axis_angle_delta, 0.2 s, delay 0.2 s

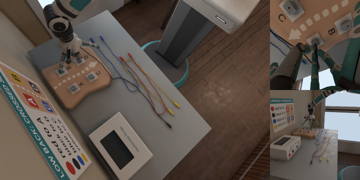R 683 -316 115, 0 0 -100, -13 -99 0, 8, tips 0 -11 146, 112 -36 130, 8 10 146, -8 10 146, -112 -36 130. Base. Camera 828 105 804, -29 -10 -95, -64 76 11

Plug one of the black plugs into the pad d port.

position: 0.0 0.0 0.0; gripper: 0.0; thumb: 0.0 0.5 -0.3; index: -0.9 0.3 0.8; middle: -0.4 -0.5 -0.3; ring: 0.4 -0.5 -0.3; little: 0.9 0.3 0.8
base: 0.0 0.0 0.0
